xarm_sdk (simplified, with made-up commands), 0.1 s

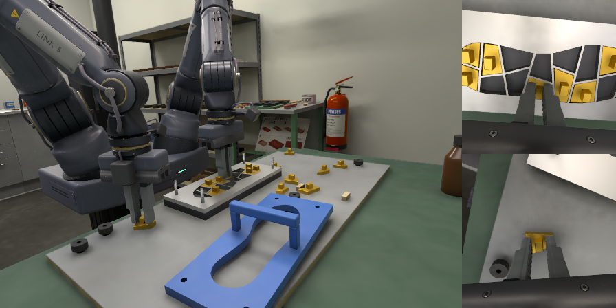R 395 -222 34, 0 0 -100, 90 44 0, 17. L 394 13 48, 0 0 -100, 0 -100 0, 9. Base. Camera 831 -477 266, -62 74 -25, 77 63 -6
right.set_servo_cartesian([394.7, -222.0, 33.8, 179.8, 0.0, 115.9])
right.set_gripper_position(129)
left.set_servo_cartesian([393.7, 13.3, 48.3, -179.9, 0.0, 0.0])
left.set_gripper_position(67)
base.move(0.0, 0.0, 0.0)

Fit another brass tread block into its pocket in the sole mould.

right.set_servo_cartesian([395.0, -222.3, 33.8, 179.8, 0.0, 115.9])
right.set_gripper_position(0)
left.set_servo_cartesian([393.6, 13.2, 47.6, -180.0, 0.1, 0.0])
left.set_gripper_position(183)
base.move(0.1, 0.0, 0.0)
